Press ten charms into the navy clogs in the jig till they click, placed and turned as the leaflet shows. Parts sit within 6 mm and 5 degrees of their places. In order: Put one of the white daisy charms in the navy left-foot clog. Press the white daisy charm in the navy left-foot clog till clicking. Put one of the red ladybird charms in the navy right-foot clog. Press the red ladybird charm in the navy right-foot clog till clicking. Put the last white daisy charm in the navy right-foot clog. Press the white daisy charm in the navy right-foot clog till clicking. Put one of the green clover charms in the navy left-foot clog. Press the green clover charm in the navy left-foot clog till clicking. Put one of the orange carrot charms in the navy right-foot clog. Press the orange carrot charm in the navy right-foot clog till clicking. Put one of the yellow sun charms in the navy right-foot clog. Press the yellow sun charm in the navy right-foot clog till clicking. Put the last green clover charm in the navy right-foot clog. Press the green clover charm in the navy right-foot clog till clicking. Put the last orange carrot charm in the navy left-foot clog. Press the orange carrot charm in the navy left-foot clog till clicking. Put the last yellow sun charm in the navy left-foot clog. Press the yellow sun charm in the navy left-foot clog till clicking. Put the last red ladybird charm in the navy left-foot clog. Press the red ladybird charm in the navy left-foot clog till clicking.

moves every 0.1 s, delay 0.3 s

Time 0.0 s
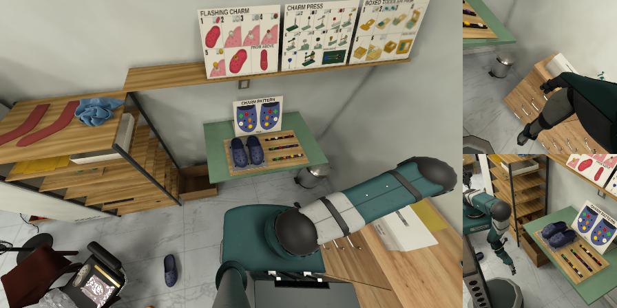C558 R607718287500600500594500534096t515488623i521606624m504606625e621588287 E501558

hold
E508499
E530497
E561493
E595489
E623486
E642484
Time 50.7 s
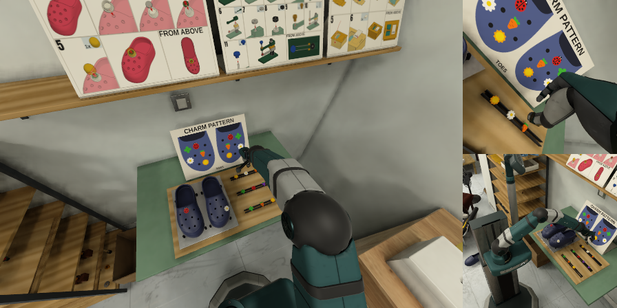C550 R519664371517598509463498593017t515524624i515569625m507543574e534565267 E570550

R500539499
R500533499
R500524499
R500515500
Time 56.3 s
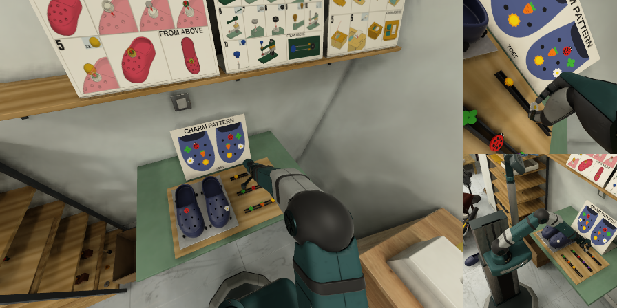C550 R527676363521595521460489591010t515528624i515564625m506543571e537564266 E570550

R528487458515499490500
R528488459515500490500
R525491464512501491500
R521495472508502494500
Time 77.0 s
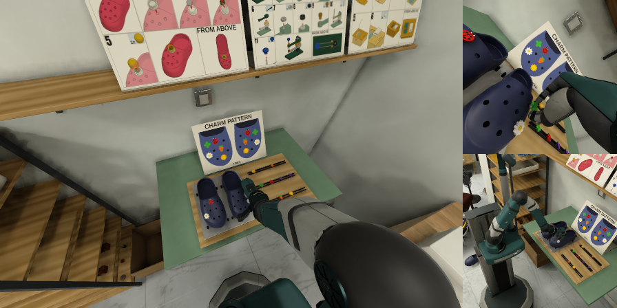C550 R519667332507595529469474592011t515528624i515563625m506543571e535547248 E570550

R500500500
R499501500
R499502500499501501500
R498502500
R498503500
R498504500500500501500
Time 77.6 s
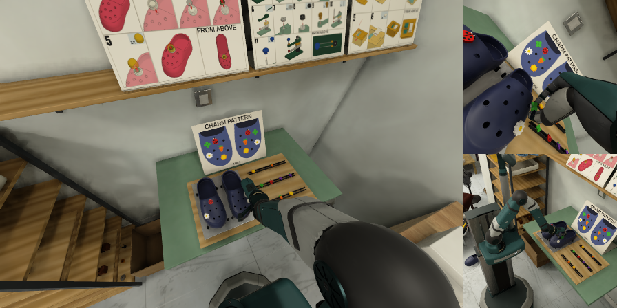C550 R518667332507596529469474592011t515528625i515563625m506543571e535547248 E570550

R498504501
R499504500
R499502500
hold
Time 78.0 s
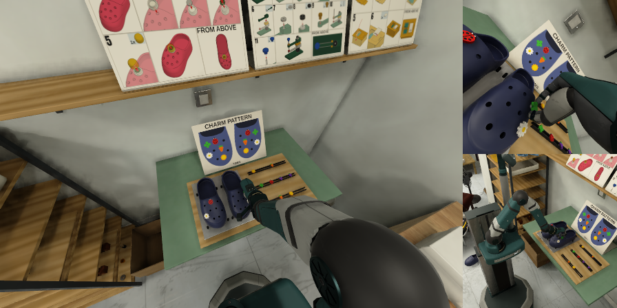C550 R518669332505596528470475592011t515528625i515564626m506543571e534548249 E570550

R500501500
hold
hold
Rt500501500i500498500
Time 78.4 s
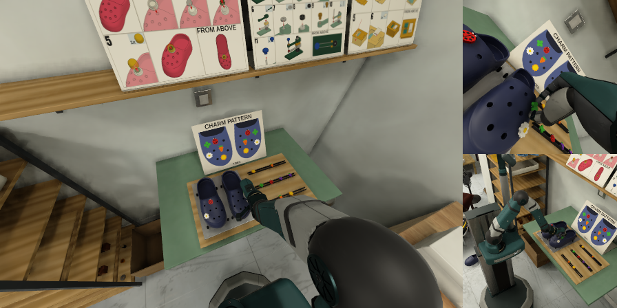C550 R517669332505596528470475592011t515528624i515564626m506543571e534548250 E570550

Rt499500500i500499500
Rt500498500i500502500
Rt500495500i500504500
hold
hold
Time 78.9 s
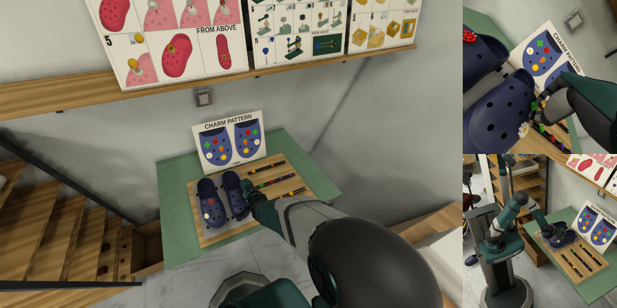C550 R517669332505596528470475592011t514528624i515565626m506543571e534548250 E570550

hold
Rt501498500
R501499500
R501498500t502498500
R502495499t501500500i500501499m500500501
R504492499500501500500t500501500m500500502
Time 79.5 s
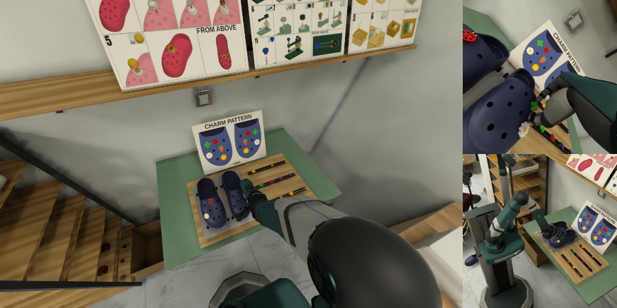C550 R517669332505596528470475592017t514524624i515568626m506543571e534548250 E570550

R504493499t500502500i500501500m500500502
Rm500500502
Rm500500502
Ri500499500
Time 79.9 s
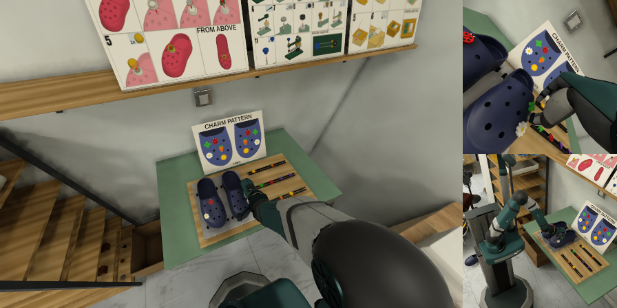C550 R518668332505596528470475592018t515523624i515568625m506543571e535547249 E570550

hold
hold
R502501490
R504503481
R503503485
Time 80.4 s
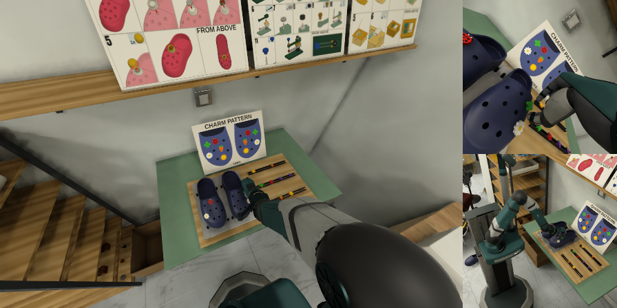C550 R519667332506596528471475592017t515525624i515569626m506543574e535546248 E570550

R500503495
R499503500
R499504500
R498509498
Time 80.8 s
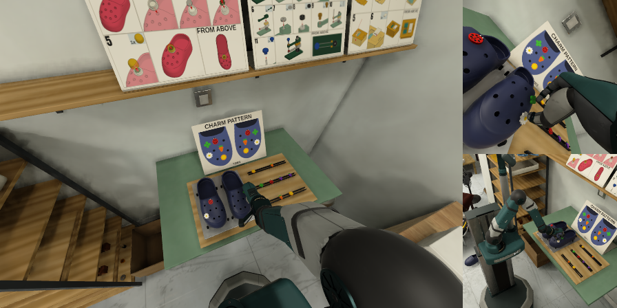C550 R520667327506596528471474592017t515525624i515569626m506543574e535545247 E570550

R497513498500499500500
R498513498
R499510499
R501501501
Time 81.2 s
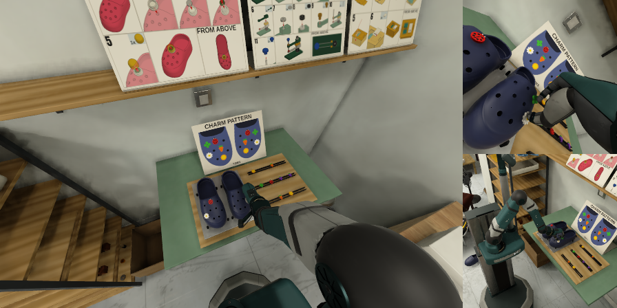C550 R519669327505596529471473592017t515525624i514570625m506543574e535546248 E570550

R505491503497501499500i501497500
R517487505498502497500i501497500
R530489506498502494500i500499500
R542498508497501490500
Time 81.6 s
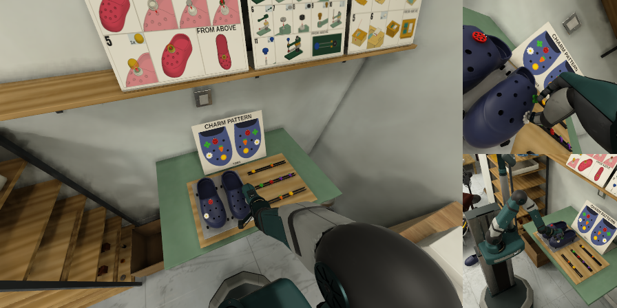C550 R519669326505596529471474592017t515525624i515570626m506543574e535546248 E570550

R549507509496499487500
R553511509495499486500
R553512508495498486500
R552514508495498487500
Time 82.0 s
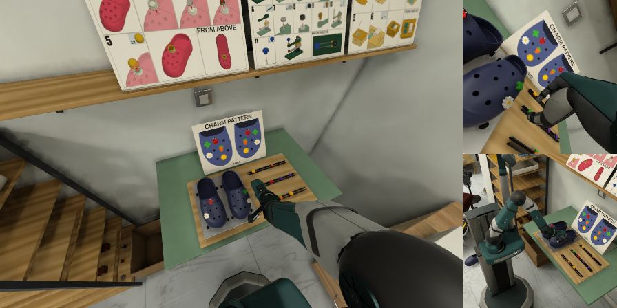C550 R533666329516595526470480593016t515525624i515568626m506543574e539544246 E570550

R549515508495498489500
R539514506496499492500
R528511503498500495500
R516506501
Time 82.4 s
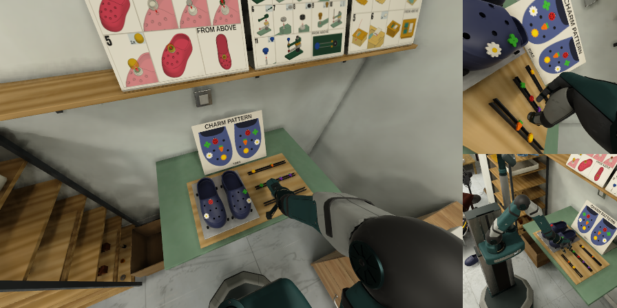C550 R555672333534592519465493593016t515525624i515568626m506543574e547548250 E570550

hold
hold
hold
hold
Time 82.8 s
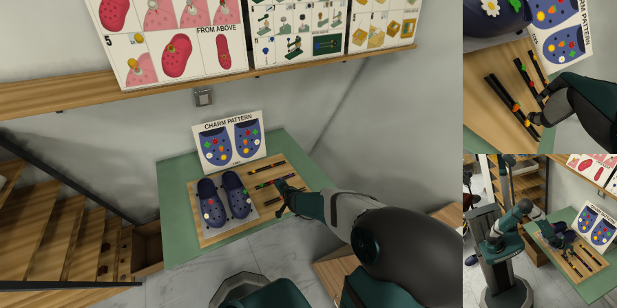C550 R565676334539590517464498593016t515525624i515568626m506543574e551552254 E570550

hold
hold
R501500500500500500500
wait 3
R499509500t500497500i500503500
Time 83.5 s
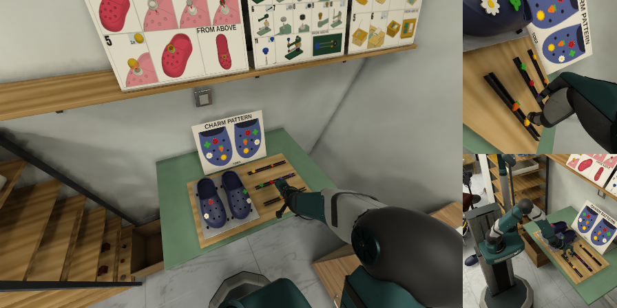C550 R565676334540590517464498593016t515525624i515568626m506543574e552552254 E570550

R499519500
R499526501i500503500
R499525501
R499520500
R499513499
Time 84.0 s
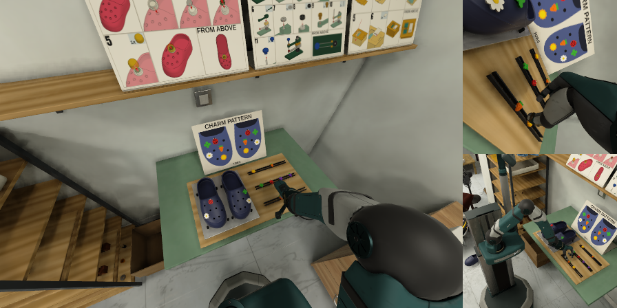C550 R565680334539590516464498593019t515523624i515570626m506543574e552554257 E570550

R500507499
R500503500
R500502500
hold
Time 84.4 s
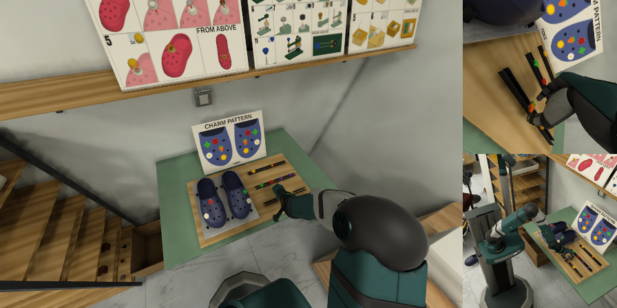C550 R565688334539590517464498593021t515522624i515572626m506543574e553560262 E570550

hold
hold
hold
Rt500505500i500494500
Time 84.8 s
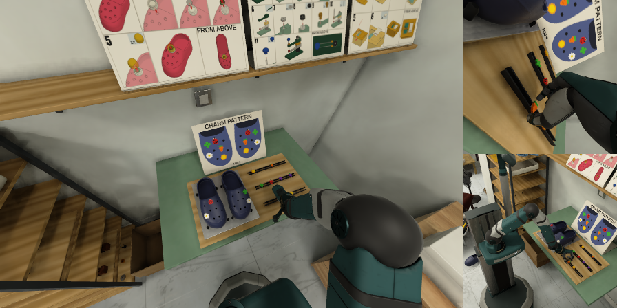C550 R565689334539590517464498593021t515522624i515572626m506543574e553561263 E570550

hold
Rt500505500i500494500
Rt500504500i500494500
Rt500504500i500494500
Rt500499500
Rt500502499i500496498m500500499
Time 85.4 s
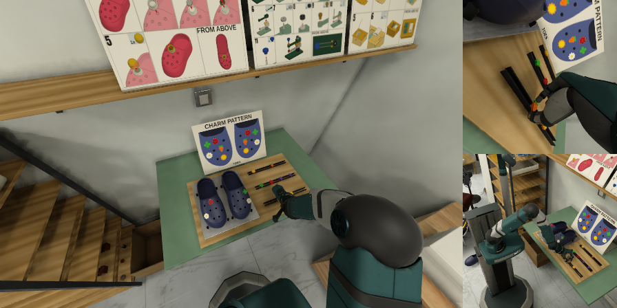C550 R565689334539590517464498593013t515527624i515566626m506543574e553561263 E570550

Rm500500498
R500498500t501506499i501496499m500500497
R500495500
R500491499
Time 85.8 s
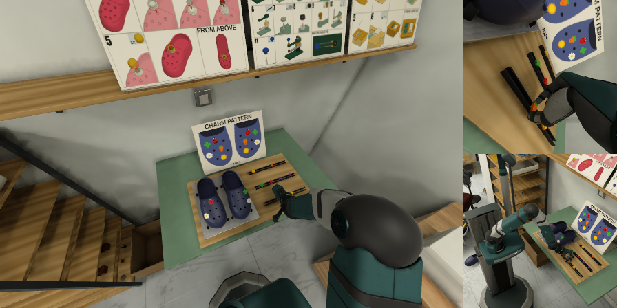C550 R565689334539590517464498593012t515526624i515562625m506543574e553561263 E570550

R500487499
R497480499501501501500
R491474498504502503500
R482469497507503505500
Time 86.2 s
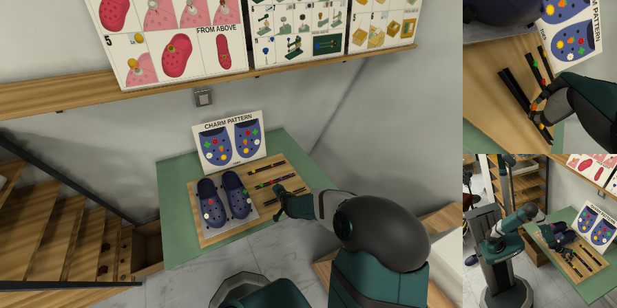C550 R565687334539590517464498593011t515527624i516563626m506543571e552559262 E570550

R473466495510503508500
R467466494511503510500
R464468494511502511500
R466473494510501510500
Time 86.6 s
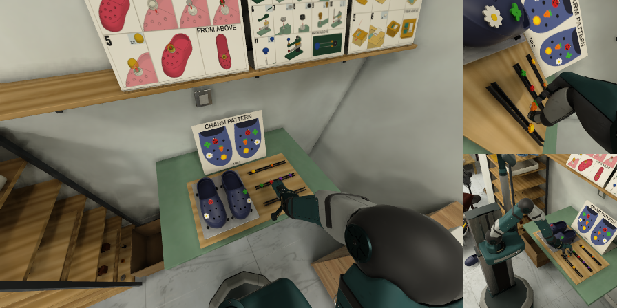C550 R559675333535591522467489594011t515527624i516563626m506543571e550552255 E570550

R471480495507499507500
R480489497504499504500
R491496499
hold
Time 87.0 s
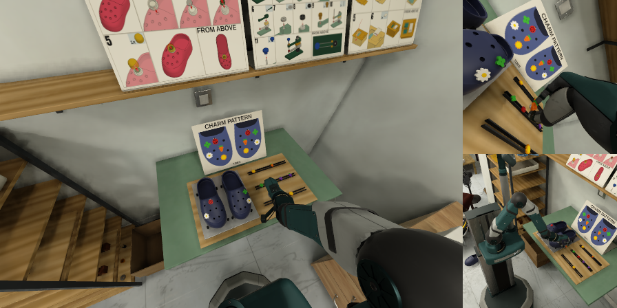C550 R545662331522591536473471592011t515527624i516563626m506543571e545545246 E570550

R499500500500500500500
R499500500
hold
hold
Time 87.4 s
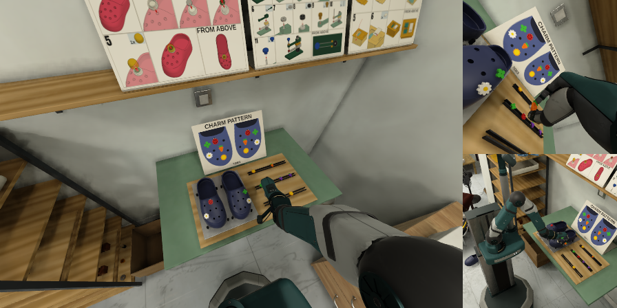C550 R541660331520590538473468591011t515527624i516563626m506543571e543543244 E570550

B493500500
B481500500
B467500500
B455500500
B446500500
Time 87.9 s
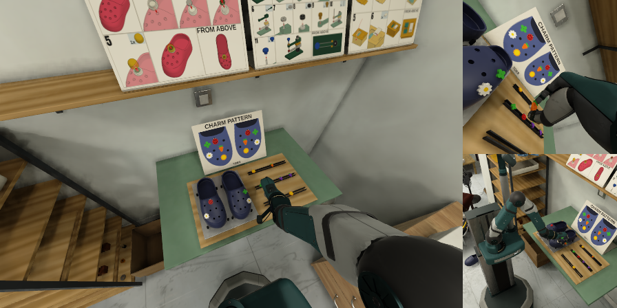C550 R541661331519591538473468591011t515527624i516563626m506543571e542543244 E570550

B440500500
B437500500
B438500500
B442500500
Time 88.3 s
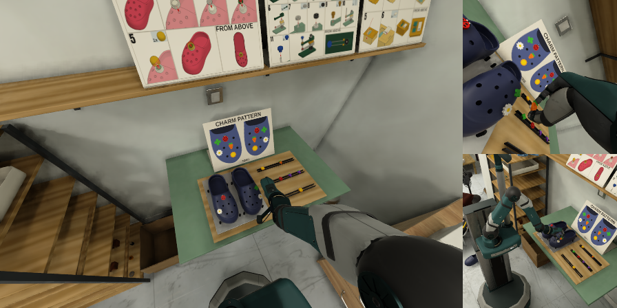C550 R541661331519591538472468591011t515527624i516563626m506543571e542543244 E570550

B450500500
B460500500
Rt499504499m500500499 B472500500
B486500500
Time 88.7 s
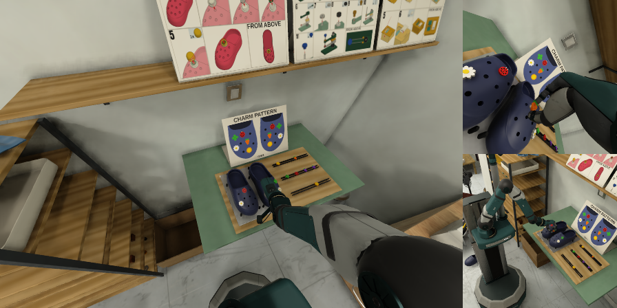C550 R541660331520590538472468591011t515527624i516563626m506543571e543543244 E570550

hold
hold
hold
hold
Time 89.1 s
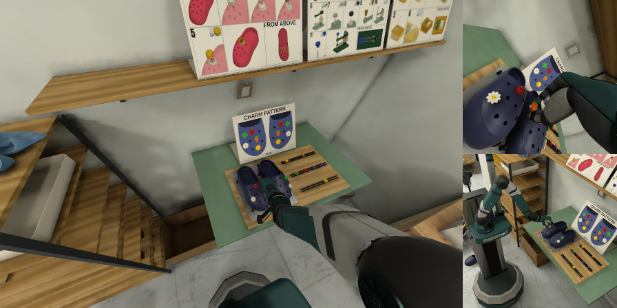C550 R542660331520590538472468591011t515527624i516563626m507544571e544543244 E570550

R494508499500499500500
R490516498501497500500
R490516499
R494512500
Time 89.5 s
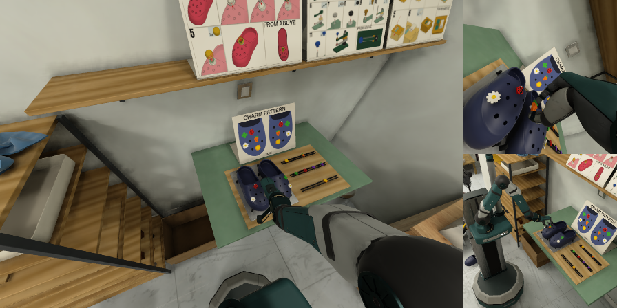C550 R541660331520590538472468591011t514527624i516563626m507544570e543543244 E570550

R498507501
R499503501t501504500i500496499
R499501500
hold
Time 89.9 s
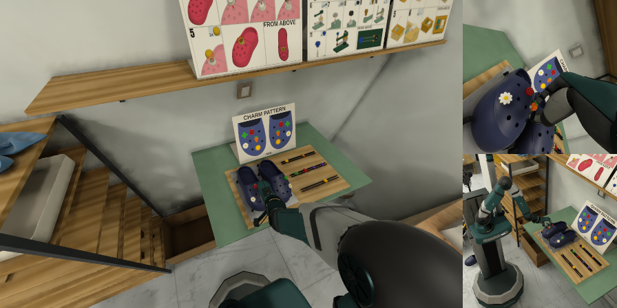C550 R538666331519590539470467590011t514527624i516563626m507544570e542547249 E570550

hold
hold
hold
R499502500500499499500
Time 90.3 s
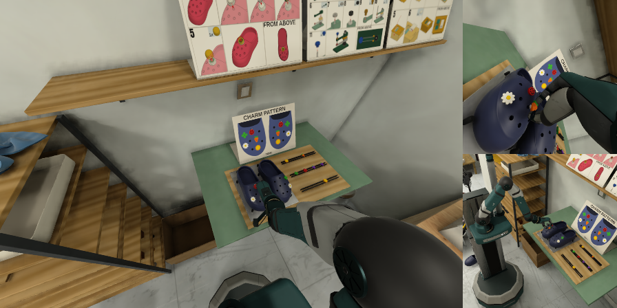C550 R537667331518590539470467590011t515527625i515563626m507544570e541547250 E570550

R499504500
R499504500
R499503501
R499504501
R499505501
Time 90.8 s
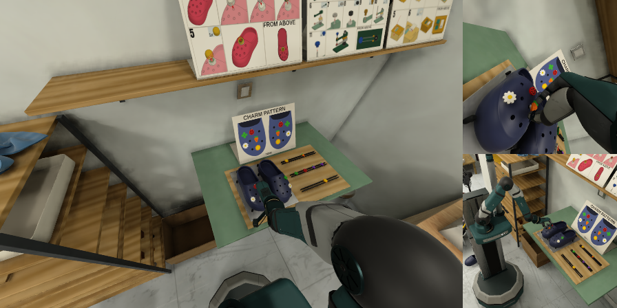C550 R537668331519590539469468589011t515527625i515563626m507544570e541548251 E570550

hold
hold
hold
Rt500503499i500498499
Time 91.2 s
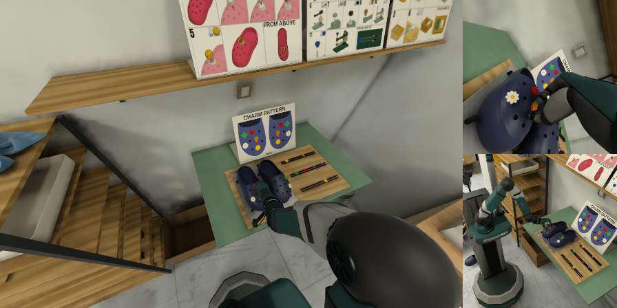C550 R537670332519590539469467589011t515527625i515563626m507544570e541549252 E570550

Rt500501500i500499500
Rt500498500i500502500
Rt500496500i500504500
Rt500495500i500505500
R500501500
Rt500499500i499504500
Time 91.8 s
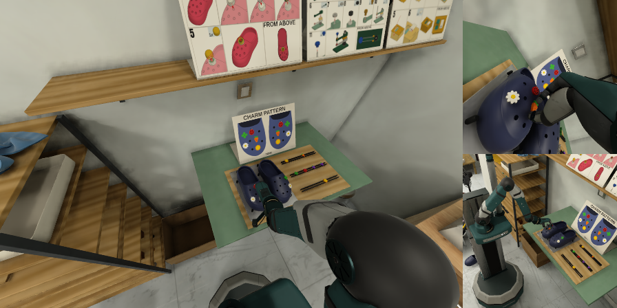C550 R537670332519590539469467589012t515526625i515564626m507544570e541549252 E570550

hold
Ri500504500
R500498500
R501495499
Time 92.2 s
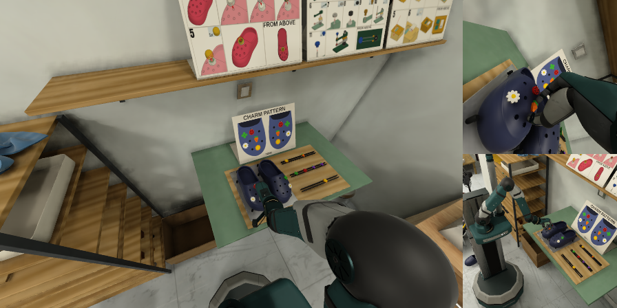C550 R537670332519590539469467589018t514522625i515567625m507543570e541549253 E570550

R501493498t501501500m500500501
R502493497t501501500i500499500m500500502
R501495499t501502500
Ri500498500m500500502
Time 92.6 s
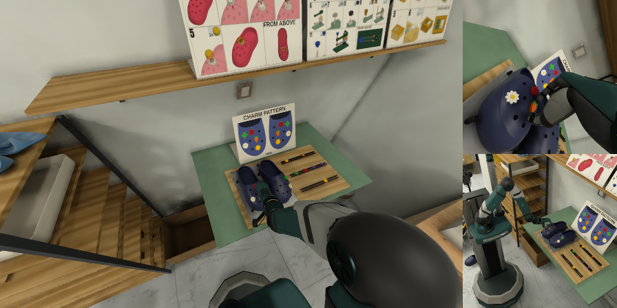C550 R537669331519590539469467589020t514522625i515571625m507543570e541549252 E570550

Rm500500502
hold
hold
R503503489
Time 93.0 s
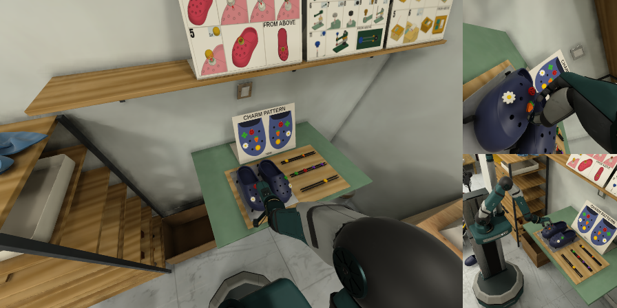C550 R537667331519590539469468589017t515524625i515570625m507543572e541547250 E570550

R505506481500501500500
R504505485
R502503495
R500503501
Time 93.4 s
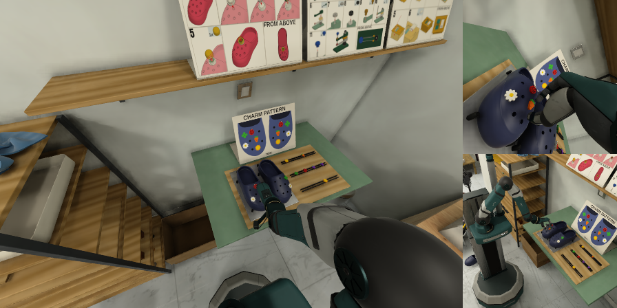C550 R538668328519590539469468589017t515525625i515569625m507543574e541547250 E570550

R499504501
R499509500
R499514499
R499514499
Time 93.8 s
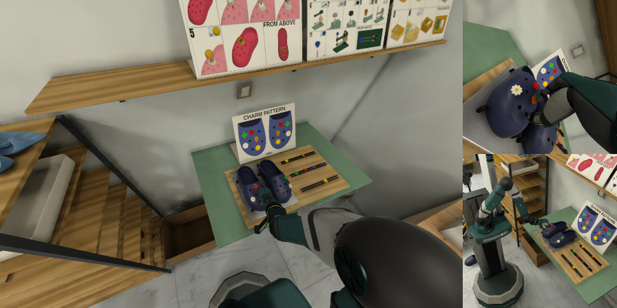C550 R538670326519590539470468590017t515525625i515569625m507543574e542547250 E570550

R500511500498499499500
R501500502
R503489503497500499500i502496500
R512482506496501497500
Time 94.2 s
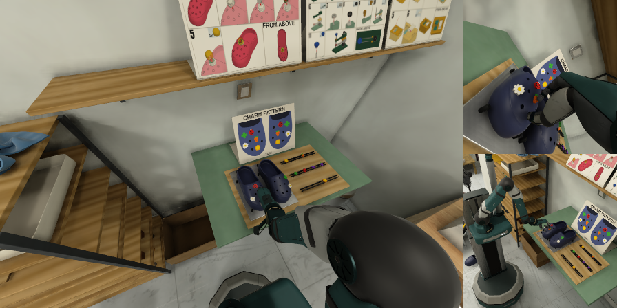C550 R538671326519589542470465589018t515525625i514571625m507543574e541549253 E570550

R523479508496501494500i500499500
R536486512495501491500
R544493516493501489500
R548499517492501488500
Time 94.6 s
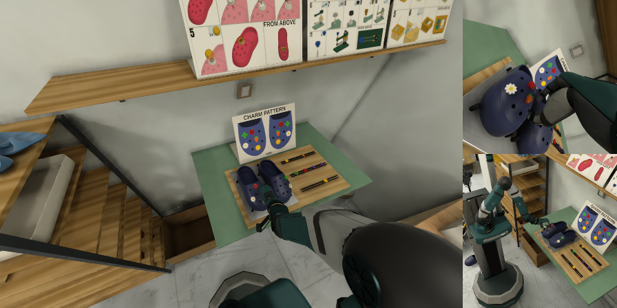C550 R542666327522590538469469590016t515525625i516568625m507543574e542546248 E570550

R549502516491500489500
R548504516491499489500
R545506515492499490500
R535509511495500493500
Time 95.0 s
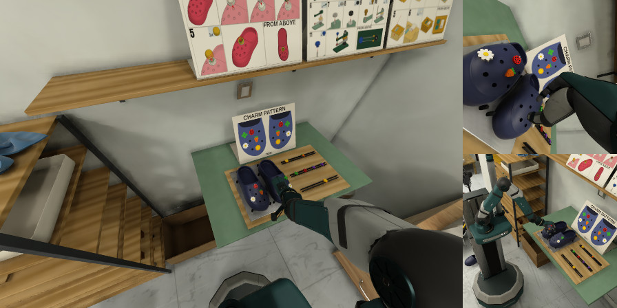C550 R560664333537588529466484593016t515525625i515568625m507543574e548545246 E570550

R524509507497500496500
R513506503
hold
hold
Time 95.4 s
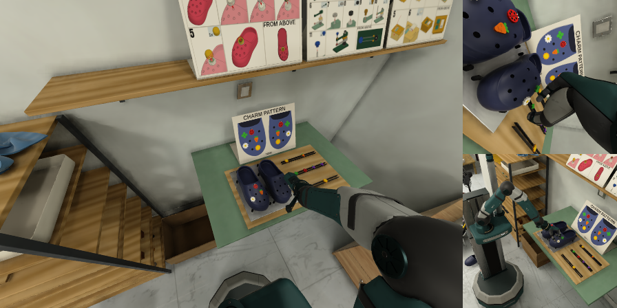C550 R577667339547586520464497593016t515525625i515568625m507543574e554549251 E570550

hold
B503500500
B512500500
R501500500 B526500500
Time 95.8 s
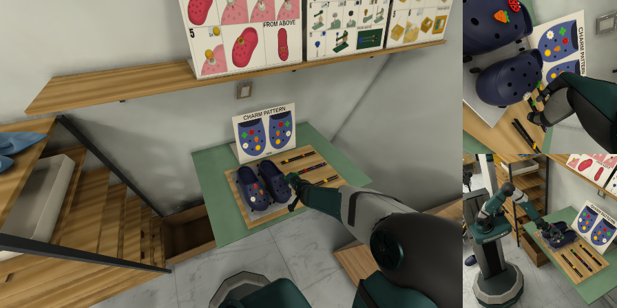C550 R579668339548586520464498593016t515525625i515568625m507543574e556550252 E570550

B540500500
B550500500
B557500500
B562500500
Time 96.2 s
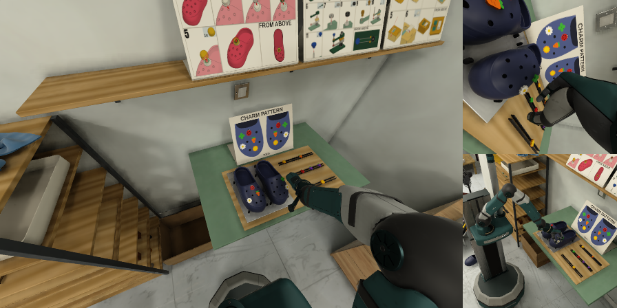C550 R579667339548585520464498593016t515525625i515568625m507543574e554550252 E570550

B563500501
B561500501
B555500500
B546500500
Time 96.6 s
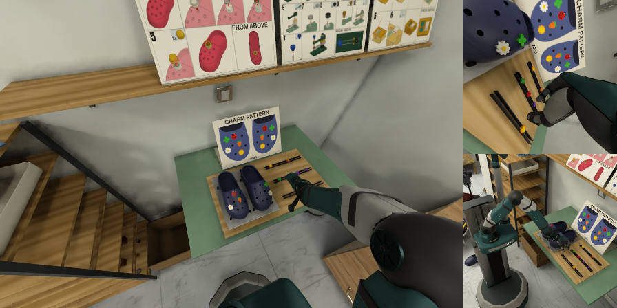C550 R579668339548586520464498593016t515525625i515568625m507543574e553550251 E570550

B534500500
B521500500
hold
hold
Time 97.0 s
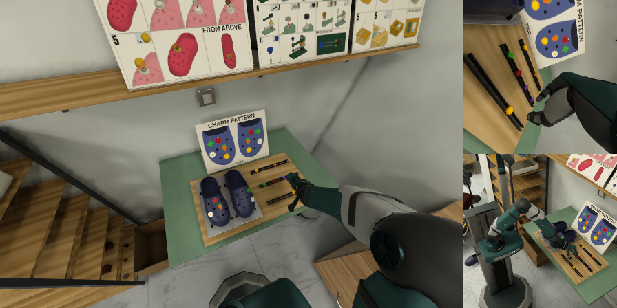C550 R579668339547586520464498593016t515525625i515568625m507543574e553550251 E570550

hold
hold
hold
hold
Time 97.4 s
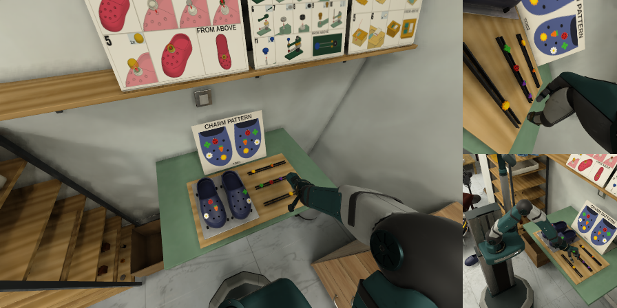C550 R579668339548586520464498593016t515525625i515568625m507543574e556550252 E570550

R499509500t500498500i500502500
R499520500t500497500i500503500
R499530500
R499534500500500501500
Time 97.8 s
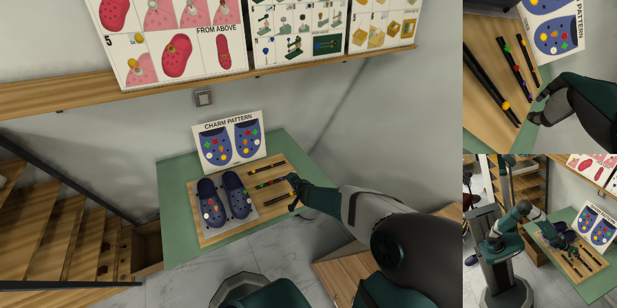C550 R579668339548586520464498593017t515525625i515569625m507543574e556550252 E570550

R499533499
R499529499
R499520500
R500512500
